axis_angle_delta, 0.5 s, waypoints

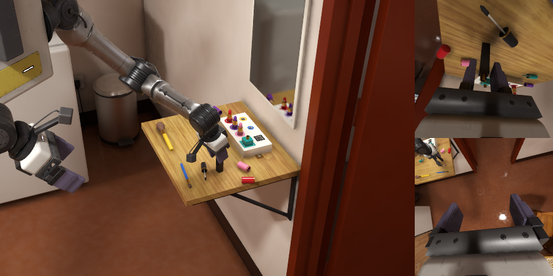R 505 -226 1319, 38 56 -74, 80 -59 -4, 94. L 475 427 913, 12 32 -94, -93 36 0, 30. Base. Camera 1188 -824 2016, -42 69 -58, 85 52 1

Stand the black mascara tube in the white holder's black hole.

right position: 0.0 0.0 0.0
left position: 0.4 1.0 -1.6; rotation: -0.08 -0.78 -0.63 0.2; gripper: 1.4
base: 0.0 0.0 0.0
